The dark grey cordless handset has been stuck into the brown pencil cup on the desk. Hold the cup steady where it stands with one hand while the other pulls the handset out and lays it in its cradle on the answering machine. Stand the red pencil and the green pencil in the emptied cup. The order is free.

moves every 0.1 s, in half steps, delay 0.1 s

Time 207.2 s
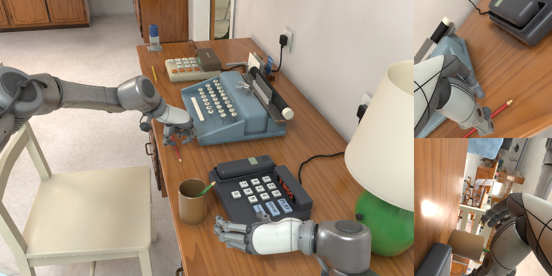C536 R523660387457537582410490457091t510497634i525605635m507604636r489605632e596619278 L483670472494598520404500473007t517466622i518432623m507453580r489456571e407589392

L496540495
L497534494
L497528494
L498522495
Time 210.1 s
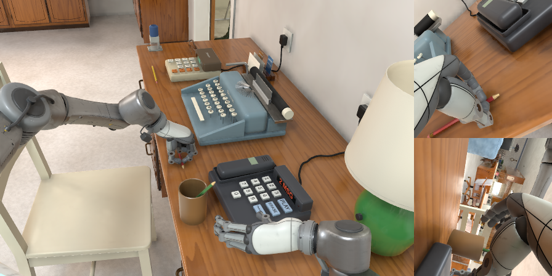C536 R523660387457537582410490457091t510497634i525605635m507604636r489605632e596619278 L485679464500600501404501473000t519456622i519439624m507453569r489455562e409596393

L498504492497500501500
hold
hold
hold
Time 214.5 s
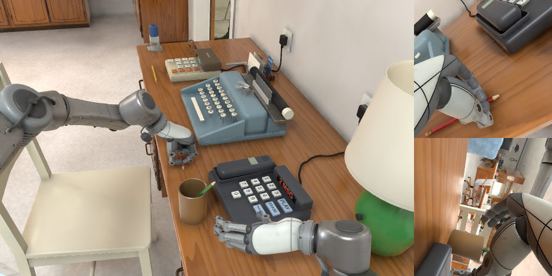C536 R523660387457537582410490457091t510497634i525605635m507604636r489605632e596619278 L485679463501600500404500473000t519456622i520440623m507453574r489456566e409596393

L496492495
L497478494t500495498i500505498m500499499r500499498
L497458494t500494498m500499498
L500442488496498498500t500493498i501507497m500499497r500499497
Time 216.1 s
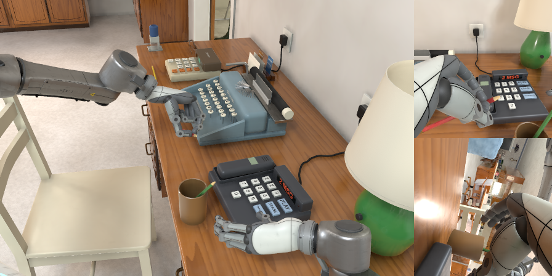C536 R523660387457537582410490457091t510497634i525605635m507604636r489605632e596619278 L495631434539578451416508446000t519456623i519441624m507451568r489454560e389574387

L512462449467488482500t500492497
L512466449469488481500t500493497
L509472450469486481500t500493497
L509474450467486482500t500493497
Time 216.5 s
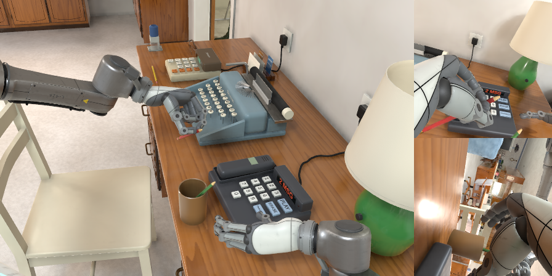C536 R523660387457537582410490457091t510497634i525605635m507604636r489605632e596619278 L498622423555557439424504436000t519456623i519441624m507451568r489454560e381575385

L509480450467486482500t500493497e494526503
L508482452469486481500t500493497
L508488452469486481500t500493497
L508494452469486481500t500493497
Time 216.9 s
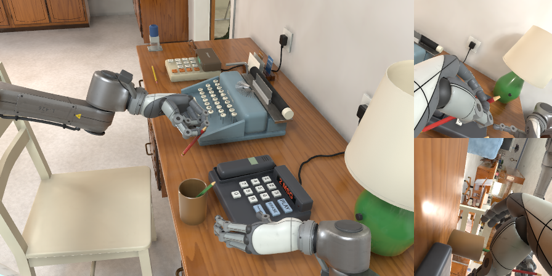C536 R523660387457537582410490457091t510497634i525605635m507604636r489605632e596619278 L500618414566537435430499429000t519456623i519441624m507451568r489454560e374579383

L508500452469488481500t500493497
L505502457471488482500t500493497
L506506460473488483500t500493497
L505508466477490487500t500493497
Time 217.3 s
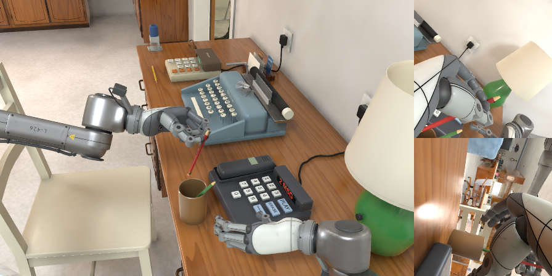C536 R523660387457537582410490457091t510497634i525605635m507604636r489605632e596619278 L502617406575515435436492424000t519456623i519441624m507451568r489454560e367591382

L503506479t500493497
Lt500493497
L500500496501500498500t500493497
Lt500493497
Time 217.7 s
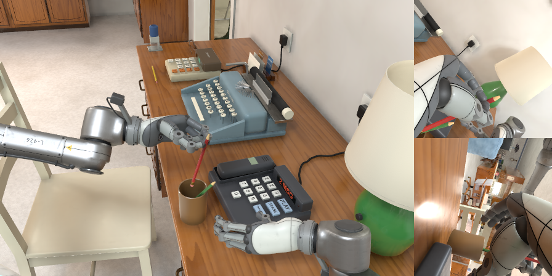C536 R523660387457537582410490457091t510497634i525605635m507604636r489605632e596619278 L502617404577509436437489423000t519456623i519441624m507451568r489454560e365596381

L500500496t500493497
L500508496t499493497
L497526496504500502500t499493497
L495544497505500503500t499493497
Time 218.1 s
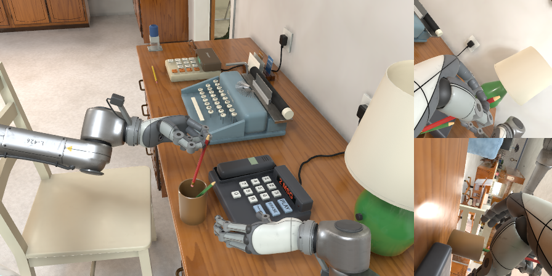C536 R523660387457537582410490457091t510497634i525605635m507604636r489605632e596619278 L502619404577510436437490423000t519456623i519441624m507451568r489454560e365597381

L493554496504500505500t499493497
L493558496t499493497
L490562497502500501500t499493497
L490564497t499493497
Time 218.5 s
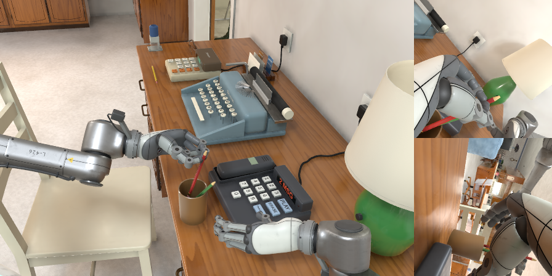C536 R523660387457537582410490457091t510497634i525605635m507604636r489605632e596619278 L500631404576513437437491423000t519456623i519441624m507451568r489454560e365603381

L491560500t499493497
L492552498t499493497i502508496
L495544497t499493497
L495532497t499493497
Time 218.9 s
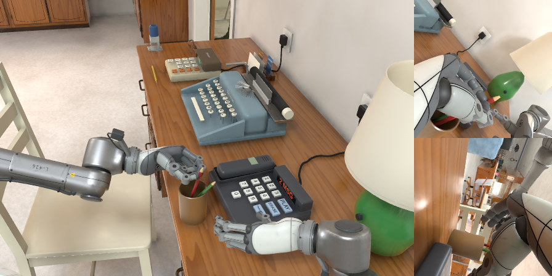C536 R523660387457537582410490457091t510497634i525605635m507604636r489605632e596619278 L499642404576513437437491423000t519456623i520441624m507451568r489454560e366610381

Lt499493497
L500504496t499493497
Lt499493497
Lt499493497
Lt499496498i500505497
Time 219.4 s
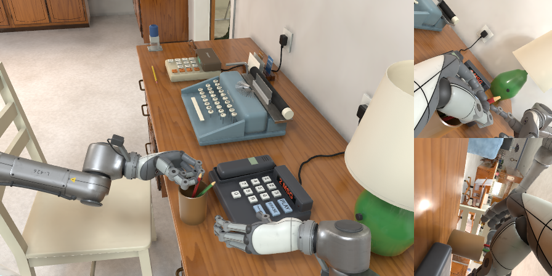C536 R523660387457537582410490457091t510497634i525605635m507604636r489605632e596619278 L499644405576513437437491423000t519456623i520441624m507451568r489454560e366611381

L497500496t500499500i500501500
L496500498502500501500t500501500i500499500
L496502498
L492500502t500501500i500499500
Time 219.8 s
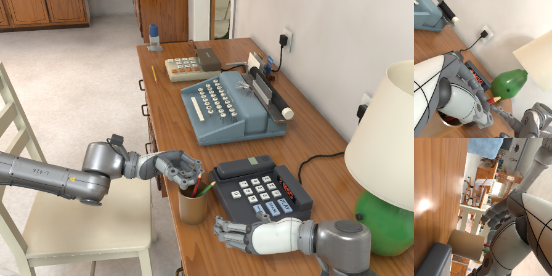C536 R523660387457537582410490457091t510497634i525605635m507604636r489605632e596619278 L498644405576514437437491423000t518457623i520440624m507451568r489454560e365610381

L480492512t500501500i500498500
L467486523t499504500i500496500
L455482532t499509500i499492500m500501505r500502504
L447480539t498511500i498490500m500501506r500501506
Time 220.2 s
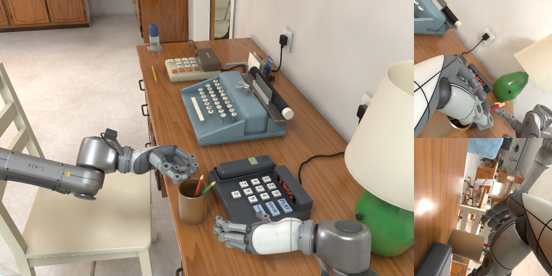C536 R523660387457537582410490457091t510497634i525605635m507604636r489605632e596619278 L490641411576514437437491423004t517463623i519434624m507452570r489455563e363604380

L437478548t498512500i498489500m500500506r500501506
L436480549m499500507r500501506
L444484544i499497500r500501505
L457488533m500501505
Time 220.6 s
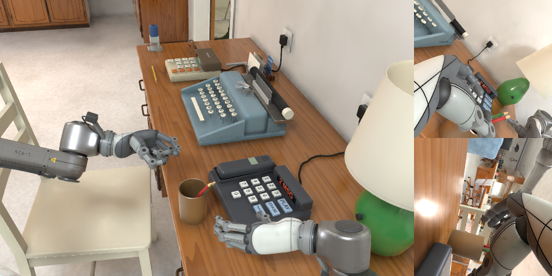C536 R523660387457537582410490457091t510497634i525605635m507604636r489605632e596619278 L478637421576514437437491423018t516473623i517425624m506452578r489456570e360597378

L478494515
hold
hold
hold
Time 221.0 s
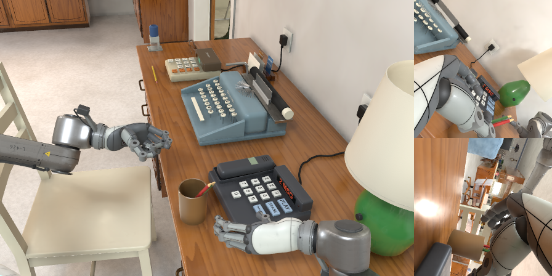C536 R523660387457537582410490457091t510497634i525605635m507604636r489605632e596619278 L476637423576514437437491423018t516473623i517425624m507453580r489456571e360596378

L500500496
hold
hold
hold
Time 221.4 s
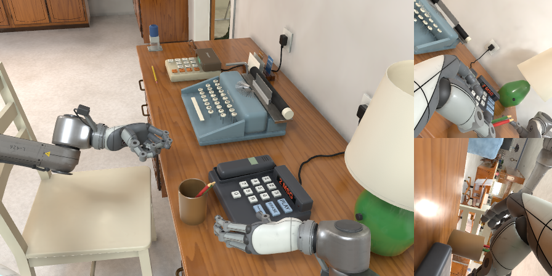C536 R523660387457537582410490457091t510497634i525605635m507604636r489605632e596619278 L476637423576514437437491423018t516473623i517425624m507453580r489456571e360596378

hold
hold
hold
hold
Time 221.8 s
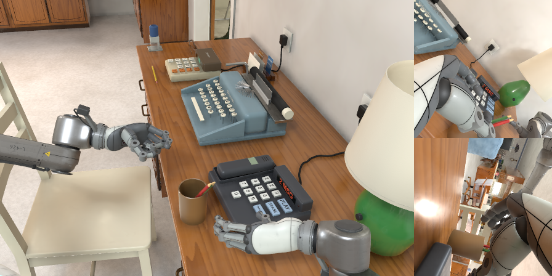C536 R523660387457537582410490457091t510497634i525605635m507604636r489605632e596619278 L476637423576514437437491423018t516473623i517425624m507453580r489456571e360596378

done
